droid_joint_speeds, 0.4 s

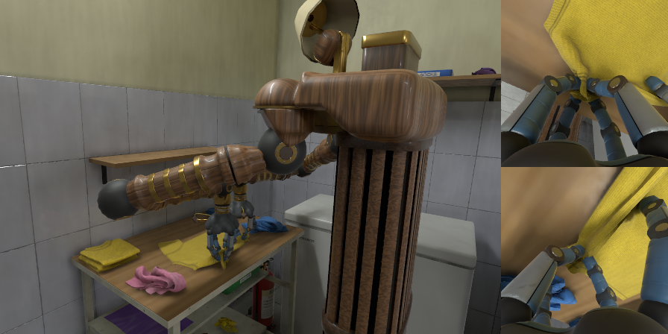R joints 49 68 -105 124 62 -95 78, 505 -146 32, 0 -7 -100, 100 0 0, 2, tips 0 -13 181, 116 0 177, 0 9 181, -116 0 177. L joints 40 73 -110 132 -116 87 82, 431 73 41, -1 0 -100, 98 -22 -1, 8, tips 0 14 179, 16 0 180, 0 -13 181, -15 -1 179. Torso joints 329. Base. Camera -290 898 592, 57 -80 -17, -81 -59 3

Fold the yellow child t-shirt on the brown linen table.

[0.00, 0.01, 0.04, 0.02, 0.03, -0.03, 0.01, 1.00, 0.000, 0.000, 0.000, 0.000, 0.000, 0.000, 0.000, 0.000, 0.000, 0.000, 0.000, 0.000, 0.00, 0.00, 0.00, 0.00, 0.00, 0.00, 0.00, 1.00, 0.000, 0.000, 0.000, 0.000, 0.000, 0.000, 0.000, 0.000, 0.000, 0.000, 0.000, 0.000, 0.000, 0.000, 0.000, 0.000]
